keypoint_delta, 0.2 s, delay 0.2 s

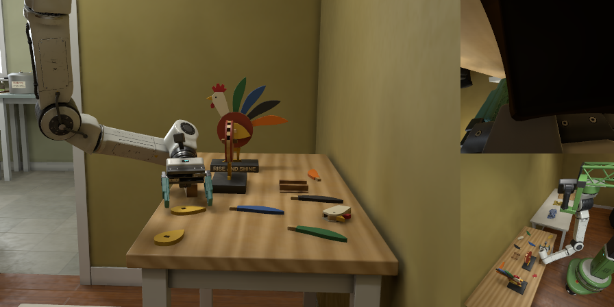R -100 345 1181, 14 57 -81, 98 0 18, 94. Base. Camera 1175, 0 19 98, 100 0 0

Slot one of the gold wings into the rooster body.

R500511500500501500500501501 B500500500
